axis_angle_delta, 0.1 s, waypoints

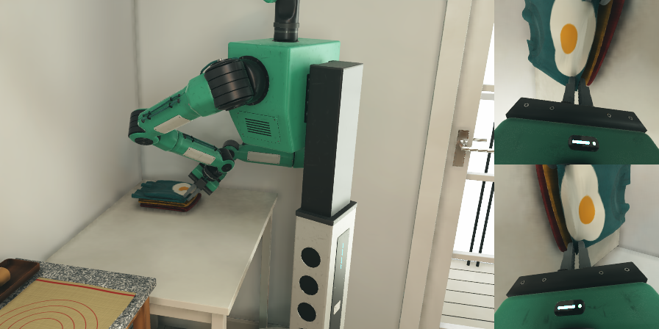R 533 -167 841, 59 27 -76, 70 30 65, 9. L 481 -48 844, 60 27 -75, -69 -31 -66, 8. Base. Camera -705 1300 1586, 53 -78 -32, -82 -57 3

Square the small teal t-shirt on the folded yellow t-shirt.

right position: -0.1 -0.1 0.0; rotation: -0.58 0.79 -0.20 0.4; gripper: 0.8
left position: -0.1 -0.1 0.0; rotation: -0.37 0.93 0.00 0.7; gripper: 0.8
base: 0.1 0.0 0.0
